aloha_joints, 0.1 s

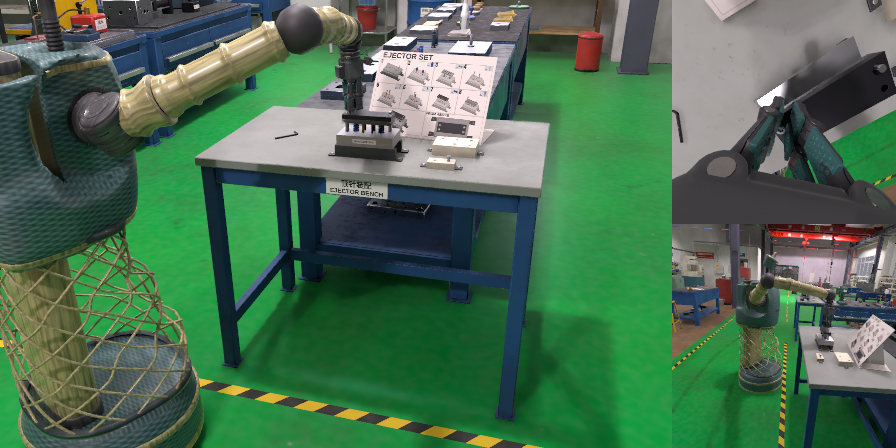R joints 124 40 52 86 114 77 58, 846 -293 156, 5 -2 -100, -37 -93 0, 12. Torso joints 552. Base. Camera -621 -1765 706, 62 66 -42, 72 -69 -3
[2.166, 0.699, 0.911, 1.509, 1.989, 1.342, 1.004, 0.11, 0.552, 0.000, 0.000, 0.000]

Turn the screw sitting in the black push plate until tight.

[2.171, 0.695, 0.907, 1.510, 1.987, 1.344, 1.027, 0.00, 0.552, 0.000, 0.000, 0.000]
